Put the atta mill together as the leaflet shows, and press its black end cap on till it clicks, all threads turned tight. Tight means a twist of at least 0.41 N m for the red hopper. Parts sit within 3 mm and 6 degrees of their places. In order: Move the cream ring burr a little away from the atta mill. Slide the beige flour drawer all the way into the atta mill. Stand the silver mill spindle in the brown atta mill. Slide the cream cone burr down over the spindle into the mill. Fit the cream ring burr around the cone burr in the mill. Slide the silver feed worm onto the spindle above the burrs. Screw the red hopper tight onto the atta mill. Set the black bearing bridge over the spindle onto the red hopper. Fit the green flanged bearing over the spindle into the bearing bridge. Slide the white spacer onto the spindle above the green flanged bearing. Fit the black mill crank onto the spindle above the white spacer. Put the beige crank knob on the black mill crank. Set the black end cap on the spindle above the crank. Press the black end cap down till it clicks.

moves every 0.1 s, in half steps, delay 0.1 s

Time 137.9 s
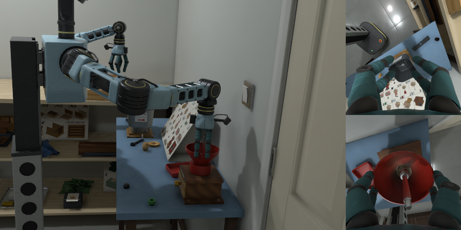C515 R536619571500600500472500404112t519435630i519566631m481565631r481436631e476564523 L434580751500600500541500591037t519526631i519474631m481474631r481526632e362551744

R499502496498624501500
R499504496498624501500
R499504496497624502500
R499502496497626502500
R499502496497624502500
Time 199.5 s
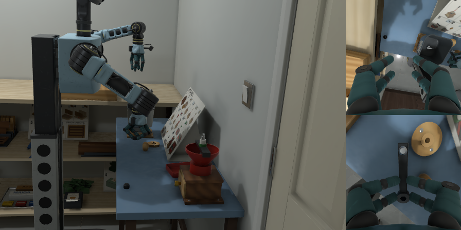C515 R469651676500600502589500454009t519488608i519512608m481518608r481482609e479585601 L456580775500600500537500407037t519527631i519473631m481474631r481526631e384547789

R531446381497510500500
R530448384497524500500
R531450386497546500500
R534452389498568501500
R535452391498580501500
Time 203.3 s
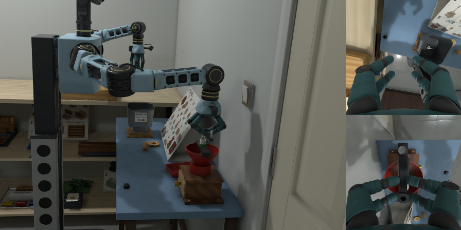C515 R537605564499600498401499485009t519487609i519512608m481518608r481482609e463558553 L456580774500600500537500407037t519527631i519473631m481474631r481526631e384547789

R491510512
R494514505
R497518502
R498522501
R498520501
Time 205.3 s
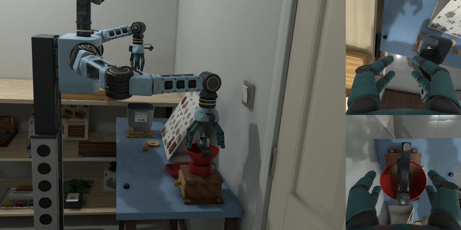C515 R537612566501600497401501485109t519435631i519560632m481561632r481439632e461559552 L456580774500600500537500407037t519527631i519473631m481474631r481526631e384547789

Rt500499500
R496486505t500513500i500490499m500489499r500511499
R495464514i500489500m500488500r500511500e499484498
R490460540t500511500i500490500m500489500r500511500
R482480576502498499500t500511499i500490499m500490499r500511499
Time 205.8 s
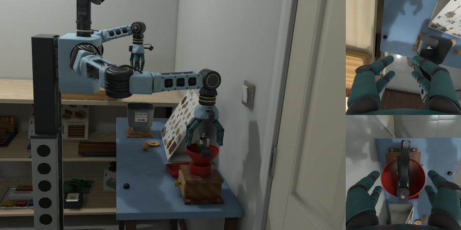C515 R536608569501600497401501485092t519447631i519555632m481554632r481446631e461558552 L456580774500600500537500407037t519527631i519473631m481474631r481526631e384547789

R475508607t500512500i500490499m500489499r500511499
R473524621t500512500i500490499m500489500r500511500
R472530622501500502500t500513500i500489500m500488500r500512500
R469532621t500512500i500488500m500488500r500513500
R466534621t500505500i500488500m500488500r500511500
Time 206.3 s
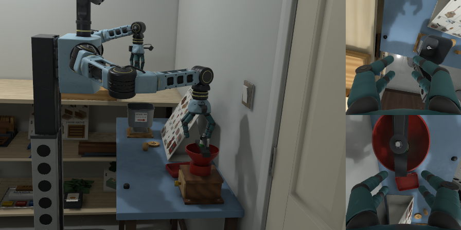C515 R531612594501600497401501485057t519466631i519540631m481538631r481463631e465560555 L456580775500600500537500407037t519527631i519473631m481474631r481526631e384547789

R462534619503500500500t500504500i500494500m500495500r500505500
R455534617i500495500m500496500r500504500
R447534613m500497500r500503500
R442532609503498500500t500506499i500490498m500490498r500510498
R437532608t500502500i500497500m500497500r500503500
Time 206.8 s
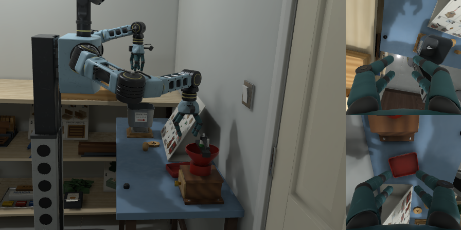C515 R521620619501600498401501485043t519471631i519530631m481529631r481471631e471566562 L456580775500600500537500407037t519527631i519473631m481474631r481526631e384547789

R431530605t500499500m500501500r500499500
R427530603i500502501r500496501
R424530598
R418530594i500501500e522526549
R416530591e521526551
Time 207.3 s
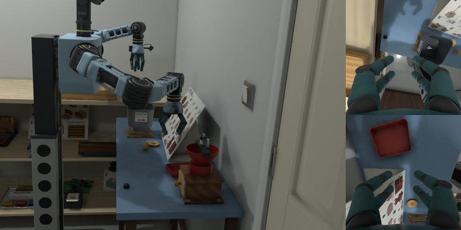C515 R505627642501600498401501484043t519470631i519529631m481529631r481471631e476572572 L456580775500600500537500407037t519527631i519473631m481474631r481526631e384547789

R413530591503500500500
R413532591
R415532590504498502500
R418538587
R422546582
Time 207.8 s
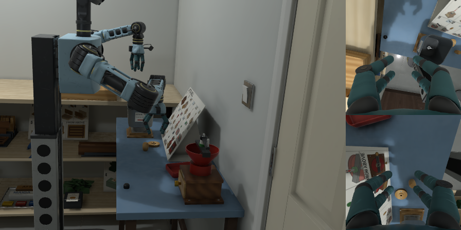C515 R486634662501600500401501483043t519470631i519530631m481530631r481470631e479580586 L456580775500600500537500407037t519527631i519473631m481474631r481526631e384548789

R437556563
R461562537
R482552513
R494530502
R498512497
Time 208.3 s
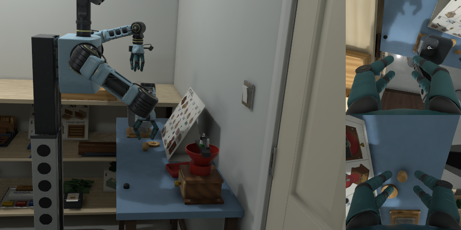C515 R478646671500600500401500483044t519470631i519530631m481530631r481470631e478586595 L456580775500600500537500407037t519527631i519473631m481474631r481526631e384548789

hold
hold
R499498498
hold
hold
R500498497
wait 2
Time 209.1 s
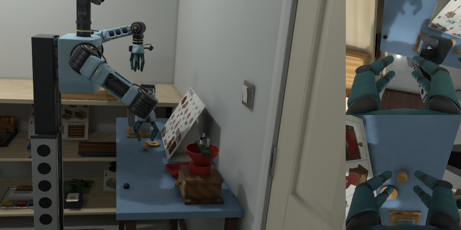C515 R478646671500600500401500483044t519470631i519530631m481530631r481470631e478586595 L456580775500600500537500407037t519527631i519473631m481474631r481526631e384548789

hold
R503512490
R506526485
R505540486
R503546490
R499540496500500500500
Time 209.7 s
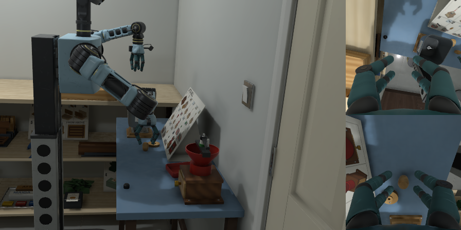C515 R479652669500600500401500483044t519470631i519530631m481530631r481470631e477588593 L456580775500600500537500407037t519527631i519473631m481474631r481526631e384548789

R499530498
R499516498
hold
R498502497
hold
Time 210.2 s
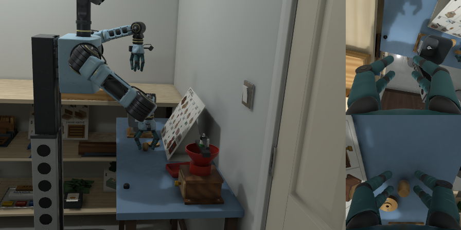C515 R479656669500600500401500483044t519470631i519530631m481530631r481470631e476589594 L456580775500600500537500407037t519527631i519473631m481474631r481526631e384548789

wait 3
Rm500496501r500505501
Rm500491499r500509498
Rm500491499r500510498
Rm500491498r500510498
Rm500492499r500508499
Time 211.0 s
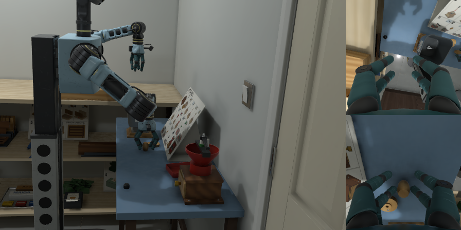C515 R479656669500600500401500483044t519470631i519530631m481522630r481479630e476589594 L456580775500600500537500407037t519527631i519473631m481474631r481526631e384548789

Rm500492498r500507499
Rm500492498r500508498
hold
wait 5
R498476497
R502450493
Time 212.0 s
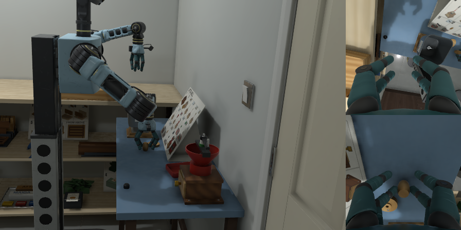C515 R479656669500600500401500483044t519470631i519530631m481521630r481480630e476589593 L456580775500600500537500407037t519527631i519473631m481474631r481526631e384548789

R518428471
R537418447
R552416426
R559416415498502501500
R561416411
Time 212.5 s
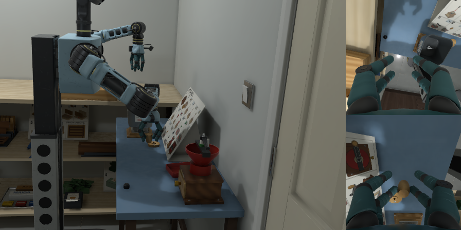C515 R486640660500600500401500483044t519470631i519530631m481521630r481480630e477580582 L456580775500600500537500407037t519527631i519473631m481474631r481526631e384548789

R561418411
R561418411497500500500
R562418413
R561418411
R561420411
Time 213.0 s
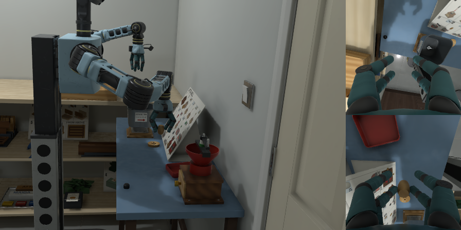C515 R500622641500600499401500484044t519470631i519530631m481521630r481480630e474569568 L456580775500600500537500407037t519527631i519473631m481474631r481526631e384548789

R561420411
R559424415
R548434428
R538448444
R523468465
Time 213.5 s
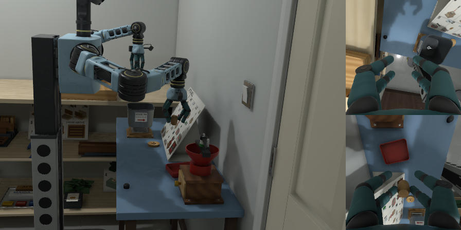C515 R513606623500600499401500484044t519470631i519530631m481521630r481480630e470561561 L456580775500600500537500407037t519527631i519473631m481474631r481526631e384548789

hold
hold
R499498498499502498500
hold
hold
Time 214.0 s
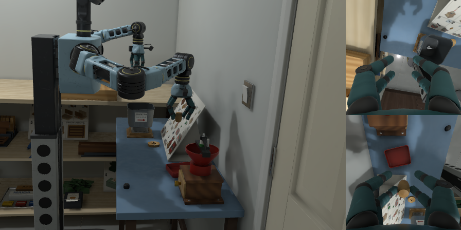C515 R515603620500600499401500484044t519470631i519530631m481521630r481480630e470561560 L456580775500600500537500407037t519527631i519473631m481474631r481526631e384548789

B500499500
B498493500
B496482500
B493469500
B491457500
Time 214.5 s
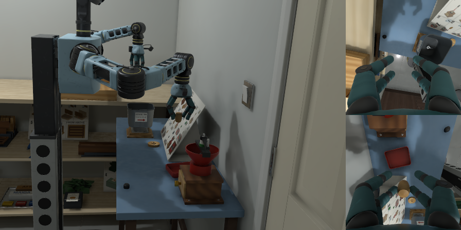C515 R515603617501600498401500485044t519470631i519530631m481521630r481480630e469561553 L456581771500600499537499407037t519527631i519473631m481474631r481526631e384548782

B488448499
B487442499
B487440499
B487441500
B488445500
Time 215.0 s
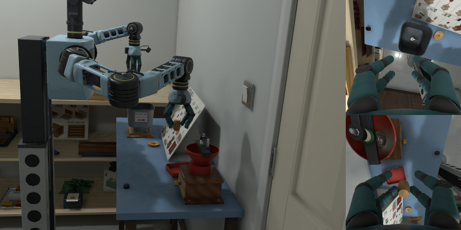C515 R512603584501600499401500485044t519470631i519530631m481521630r481480630e467561522 L454580739500600500537500407037t519527631i519473631m481474631r481526631e382548751

B489452500
B491461499
B494473499
B497486500
hold
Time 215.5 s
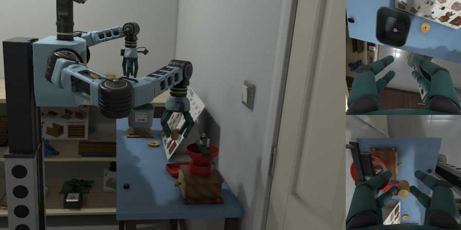C515 R511603561501600499401500485044t519470631i519530631m481521630r481480630e466561503 L452580716500600500537500407037t519527631i519473631m481474631r481526631e381548732

hold
hold
hold
hold
hold
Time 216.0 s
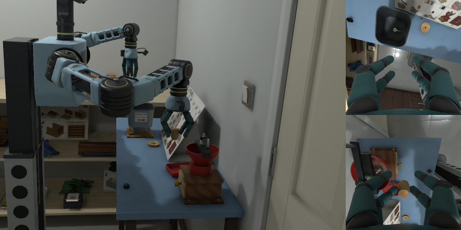C515 R511603563501600498401500485044t519470631i519530631m481521630r481480630e466561503 L452580718500600500537500407037t519527631i519473631m481474631r481526631e380548732

hold
hold
hold
hold
hold
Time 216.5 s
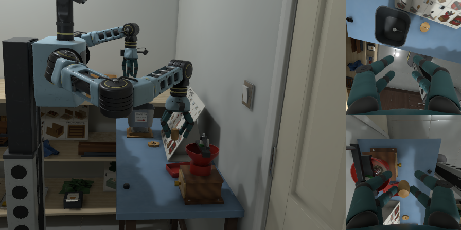C515 R511603563501600498401500485044t519470631i519530631m481521630r481480630e466561503 L452580717500600500537500407037t519527631i519473631m481474631r481526631e380548732

R502498496
R519488485
R541474471
R561462458
R575456450
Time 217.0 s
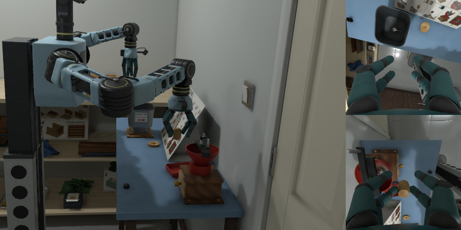C515 R515600560500600499401500485044t519470631i519530631m481521630r481480630e467559504 L452580717500600500537500407037t519527631i519473631m481474631r481526631e380548732

R583452444499500498500
R585452443
R582454443
R576462448
R555488461
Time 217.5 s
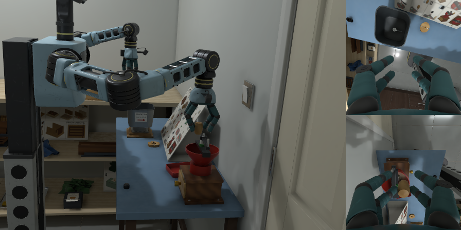C515 R534590548500600499401500485044t519470631i519530631m481521630r481480630e472554510 L452580717500600500537500407037t519527631i519473631m481474631r481526631e380548732

R535512476
R514520489
R504512495
R499502498499500498500
hold
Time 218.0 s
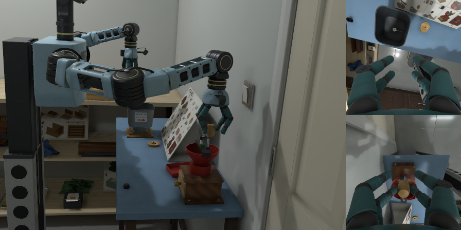C515 R540592544501600498401500485044t519470631i519530631m481521630r481480630e474554512 L452580717500600500537500407037t519527631i519473631m481474631r481526631e380548732

hold
hold
R495504496504500499500
R492508496507500500500
R489512496510500500500
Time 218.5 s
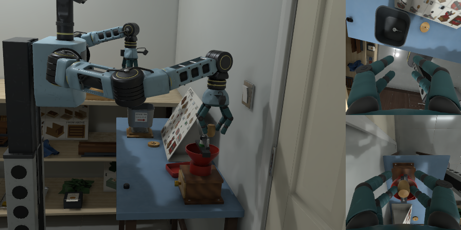C515 R540592544501600499401501485044t519470631i519530631m481521630r481480630e473555511 L452580717500600500537500407037t519527631i519473631m481474631r481526631e380548732

R489512496510500500500
R492514496
R496516498
R497516500
R497518500
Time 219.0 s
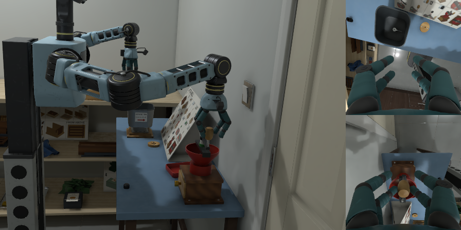C515 R539595544501600504401502485044t519470631i519530631m481521630r481480630e471557509 L452580717500600500537500407037t519527631i519473631m481474631r481526631e380548732

R497520500
R497520500
R498518501
R498516501
R498514501
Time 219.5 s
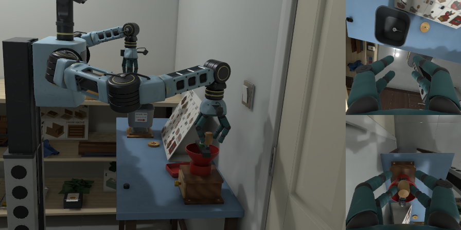C515 R539599544501600504401501485044t519470631i519530631m481521630r481480630e471558508 L452580717500600500537500407037t519527631i519473631m481474631r481526631e380548732

R497510500
R497506500
hold
hold
hold
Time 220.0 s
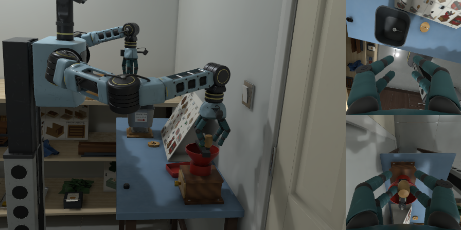C515 R539601544501600504401502485044t519470631i519530631m481521630r481480630e471559508 L452580717500600500537500407037t519527631i519473631m481474631r481526631e380548732

R500500500
R503500500
R504500499
R503500500
hold
hold
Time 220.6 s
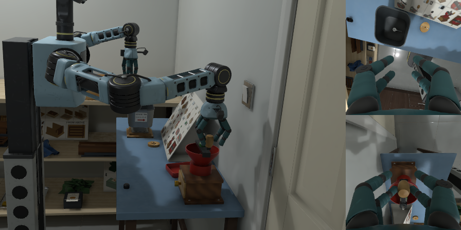C515 R540601544501600504401501485044t519470631i519530631m481521630r481480630e471559509 L452580717500600500537500407037t519527631i519473631m481474631r481526631e380548732

hold
Rm500496499r500504499
Rm500501500r500501500
Rt500498500i500502500m500502500r500498500
R499496498t500499500i500501500m500502500r500498500
R499482498500498500500t500501500i500499500r500498500
R497462500500496500500t500501500i500499500
R484442502500486500500m500503500r500497500
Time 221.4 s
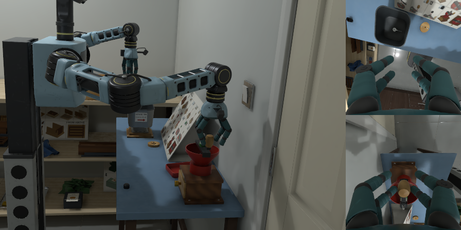C515 R540600544501600504401501484044t519470631i519530631m481523631r481478631e472558509 L452580717500600500537500407037t519527631i519473631m481474631r481526631e380548732

R466436508499474498500m500506500r500493500
R434466515499464498500r500493500
R406506521498460501500m500504500
R388540525498458501500
R385554527498456501500
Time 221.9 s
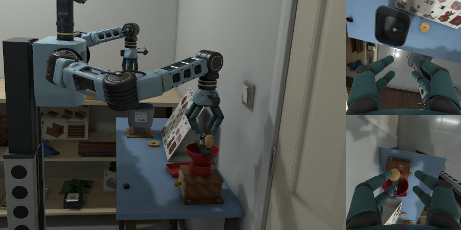C515 R528593547501600503407502463044t519470631i519530631m481529631r481471631e466557502 L452580717500600500537500407037t519527631i519473631m481474631r481526631e380548732

R386562529500456503500r500499500
R387566530500456503500
R390570531500458503500
R391572532500458503500
R397574536501458502500
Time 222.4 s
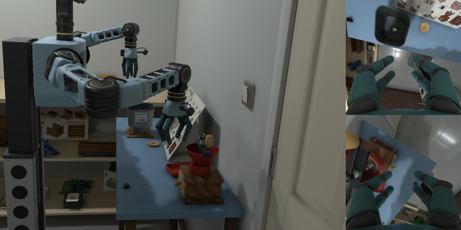C515 R504607554501600501424501435044t519470631i519530631m481529631r481470631e455560494 L452580717500600500537500407037t519527631i519473631m481474631r481526631e380548732

R401578538501456502500
R407584543500456500500
R415588547498458501500
R424592552500458500500e515536519
R431596555500458500500
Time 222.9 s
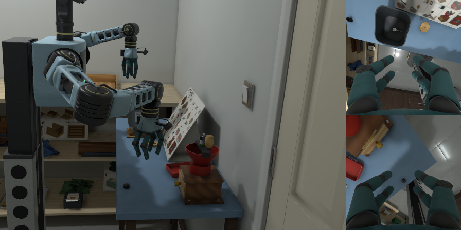C515 R484625563500600500449500414044t519470631i519530631m481529631r481470631e454567494 L452580717500600500537500407037t519527631i519473631m481474631r481526631e381548732

R438598554500458500500
R446594551500460500500
R457584540502466499500
R471570527502472499500
R482544513
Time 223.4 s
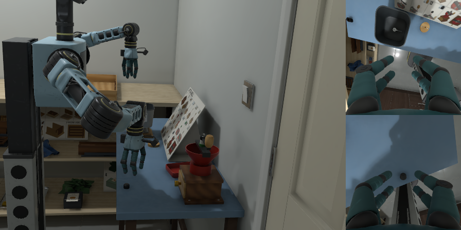C515 R472646574500600500476500403044t519470631i519530631m481529631r481470631e458577501 L452580717500600500537500407037t519527631i519473631m481474631r481526631e381548732

hold
hold
hold
hold
R506512491t500502500i500497500m500498500r500503500
R509526486t500507499i500488498m500489498r500511498
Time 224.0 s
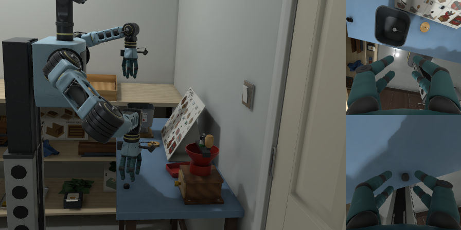C515 R471650575500600500481500402044t519470631i519530631m481529631r481470631e457578501 L452580717500600500537500407037t519527631i519473631m481474631r481526631e381548732

R508540487t500502500i500496499m500497500r500504500
R504544492t500509498i500487496m500487497r500513497
R499540496t500499501i500503501m500503501r500497501
R499530498
R497516500
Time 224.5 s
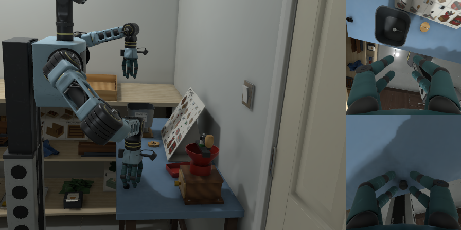C515 R473658573500600500481500402029t519476630i519521630m481522630r481479630e456581502 L452580717500600500537500407037t519527631i519473631m481474631r481526631e381548732

hold
R499502498
Ri500501500
hold
Rm500495501r500506501
Rm500492499r500508499
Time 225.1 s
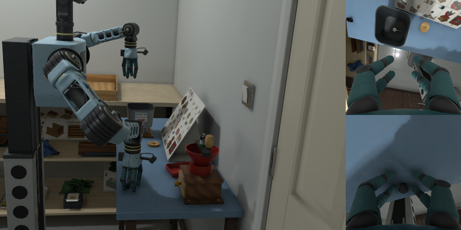C515 R473660573500600500481500402037t519473631i519526631m481525631r481475631e456581502 L452580717500600500537500407037t519527631i519473631m481474631r481526631e381548732

Rm500491498r500509498
Rm500491498r500509498
Rm500492498r500508498
Rm500492498r500508498
Rm500492498r500508498
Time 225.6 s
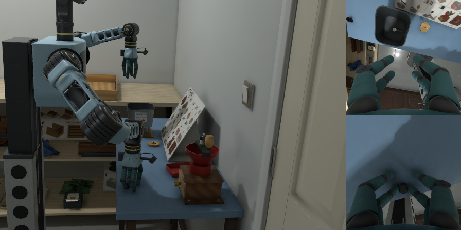C515 R473660573500600500481500402037t519473631i519526631m481517630r481483630e456581502 L452580717500600500537500407037t519527631i519473631m481474631r481526631e381548732

hold
hold
hold
R499476498500492500500r500508497
R502450499500484500500
